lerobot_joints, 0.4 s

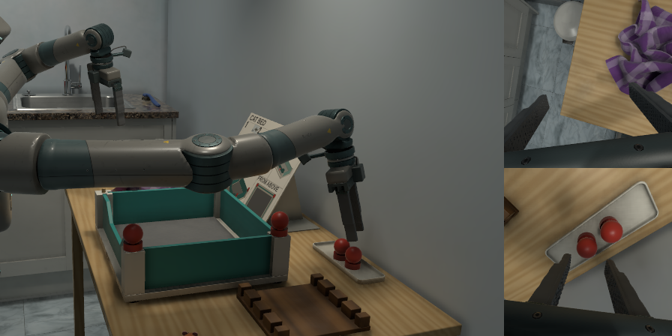R joints 91 29 -76 44 69 -90 -117, 851 -411 95, 22 -16 -96, 76 65 7, 54. L joints 125 69 -94 120 -79 110 -114, 478 434 238, 16 18 -97, 29 -95 -13, 128. Torso joints 538. Base. Camera 29 -1439 565, 45 86 -25, 89 -45 5
{"right_j1.pos": 91.4, "right_j2.pos": 29.1, "right_j3.pos": -76.4, "right_j4.pos": 43.8, "right_j5.pos": 68.6, "right_j6.pos": -90.1, "right_j7.pos": -117.3, "right_grip.pos": 42, "left_j1.pos": 124.8, "left_j2.pos": 68.8, "left_j3.pos": -94.4, "left_j4.pos": 120.0, "left_j5.pos": -79.4, "left_j6.pos": 110.1, "left_j7.pos": -114.2, "left_grip.pos": 100, "t1.pos": 537.6, "forward.pos": 0.0, "left.pos": 0.0, "turn_left.pos": 0.0}

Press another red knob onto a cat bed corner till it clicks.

{"right_j1.pos": 88.5, "right_j2.pos": 29.9, "right_j3.pos": -76.4, "right_j4.pos": 45.5, "right_j5.pos": 67.6, "right_j6.pos": -87.2, "right_j7.pos": -116.0, "right_grip.pos": 42, "left_j1.pos": 124.7, "left_j2.pos": 68.8, "left_j3.pos": -94.4, "left_j4.pos": 119.9, "left_j5.pos": -79.4, "left_j6.pos": 110.1, "left_j7.pos": -114.2, "left_grip.pos": 100, "t1.pos": 537.5, "forward.pos": 0.0, "left.pos": -0.1, "turn_left.pos": 0.0}
